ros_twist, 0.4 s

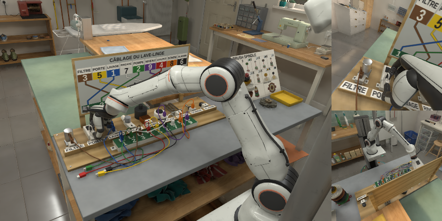R 742 322 45, 9 24 -97, 99 -15 5, 2, tips 21 49 154, 26 80 157, 9 64 88, -14 61 79, -31 60 72. Base. Camera -167 578 727, 70 -50 -51, -55 -83 6

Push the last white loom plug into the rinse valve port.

twist: {linear: {x: 0.001, y: -0.001, z: -0.004}, angular: {x: 0.00, y: -0.01, z: 0.00}}
gripper: {position: 0.000}
thumb: {thumb_x: 0.003, thumb_y: 0.017, thumb_z: -0.011}
index: {index_x: 0.003, index_y: -0.015, index_z: -0.013}
middle: {middle_x: 0.000, middle_y: 0.000, middle_z: 0.000}
ring: {ring_x: 0.000, ring_y: 0.000, ring_z: 0.000}
little: {little_x: 0.000, little_y: 0.000, little_z: 0.000}
cmd_vel: {linear: {x: 0.000, y: 0.000}, angular: {z: 0.000}}
